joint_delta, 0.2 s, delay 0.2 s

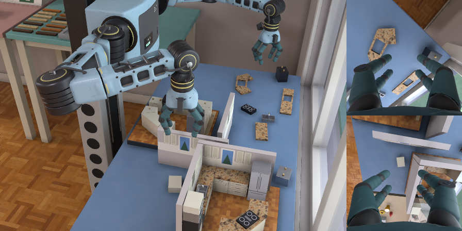R joints 84 96 -72 133 99 -98 28, 327 -350 227, 0 0 -100, 99 16 0, 56, tips 19 -36 131, 19 36 131, -19 36 131, -19 -36 131. L joints 69 61 -72 87 -99 89 63, 506 355 113, -1 -2 -100, 79 61 -2, 50, tips 19 33 131, 19 -33 131, -19 -33 131, -19 33 131. Torso joints 704. Base. Camera 548 -1182 894, -23 78 -59, 96 28 0

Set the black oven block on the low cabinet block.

R500501500501501500500501t500500500i500500500m500500500r500499500 L543341487171467479129501t500500500i500500500m500500500r500500500
